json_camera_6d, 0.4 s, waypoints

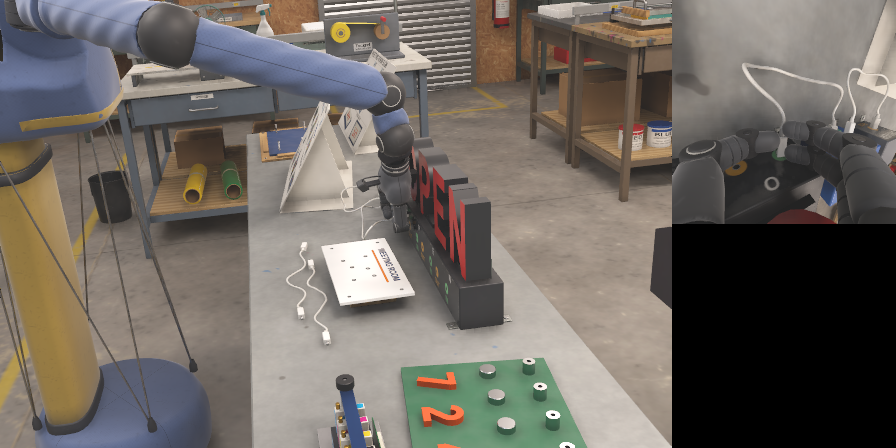R 137 -13 1715, 6 62 78, -18 -77 62, 3, tips 0 -16 159, 15 7 160, -15 12 160. Base. Camera 673, -8 -93 -37
{"arm": {"position": [0.137, -0.013, 1.715], "rotation": [-0.982, 0.180, -0.064, -0.181, -0.766, 0.616], "gripper": 0.003, "thumb": [0.000, -0.016, 0.159], "index": [0.015, 0.007, 0.160], "middle": [-0.015, 0.012, 0.160]}, "base": [0.000, 0.000, 0.000]}

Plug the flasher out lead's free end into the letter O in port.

{"arm": {"position": [0.137, -0.014, 1.715], "rotation": [-0.982, 0.184, -0.054, -0.178, -0.770, 0.613], "gripper": 0.000, "thumb": [0.000, -0.012, 0.161], "index": [0.015, 0.007, 0.164], "middle": [-0.015, 0.012, 0.164]}, "base": [0.000, 0.001, 0.000]}
